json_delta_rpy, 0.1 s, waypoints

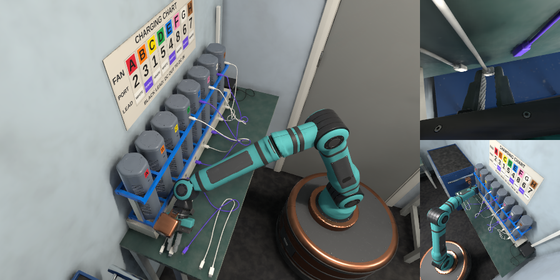R 608 712 809, -19 79 -59, -97 -23 0, 15. Camera 308 947 1833, 33 -57 -75, -87 -50 0

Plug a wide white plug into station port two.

{"arm": {"position": {"x": -3.5, "y": -13.0, "z": 26.0}, "rotation": {"roll": -0.2, "pitch": -0.2, "yaw": -0.4}, "grip": 0.00}}
